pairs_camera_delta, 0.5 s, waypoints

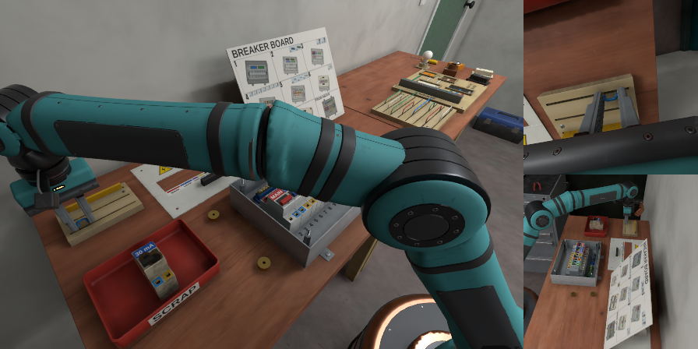R -363 91 525, -3 75 66, -72 44 -54, 21. Base. Camera 460, 3 -75 -66

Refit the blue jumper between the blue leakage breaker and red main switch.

position x=+6 y=-25 z=-21 grip=-6 | base forward=+0 left=+0 turn_left=+0.0
